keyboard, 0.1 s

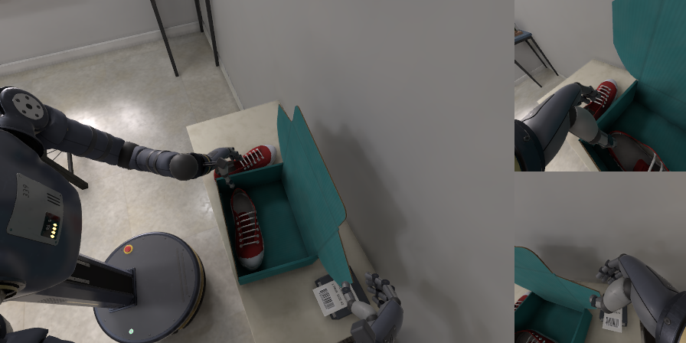R 211 601 66, -18 70 70, 97 -1 26, 36, tips 15 21 124, 21 72 125, 4 73 125, -12 73 122, -27 75 109. L -74 780 432, 44 89 -10, -20 -1 -98, 90, tips 15 6 124, 21 -99 126, 4 -100 126, -13 -101 122, -28 -99 105. Base. Camera 950, 0 88 48, 100 0 0

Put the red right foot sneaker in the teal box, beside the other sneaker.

L> a3 w8 q4 z3 thumb 0 2 0
